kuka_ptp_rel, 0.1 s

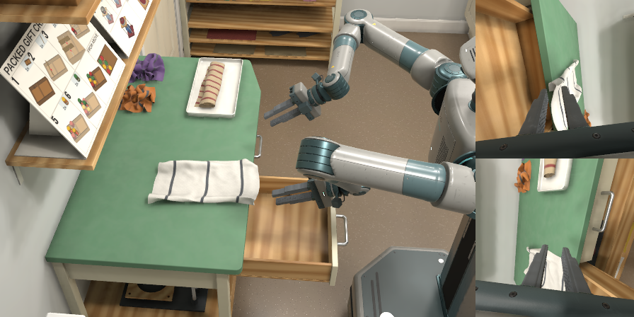R joints 90 56 -98 136 30 -79 -2, 637 -253 931, 81 0 -58, -58 0 -81, 28. L joints 102 -2 -141 129 22 -103 61, 597 31 840, 94 0 -35, 35 0 94, 28. Torso joints 605. Base. Camera 588 1282 2195, 8 -72 -69, -100 -9 -2

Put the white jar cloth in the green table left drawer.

R: PTP_REL {A1 -2.33, A2 -2.07, A3 -1.54, A4 0.19, A5 -5.41, A6 -2.08, A7 2.39}
L: PTP_REL {A1 -0.12, A2 -0.04, A3 -0.08, A4 -0.08, A5 -0.08, A6 -0.03, A7 0.05}
SET_torso({t1 1.1})
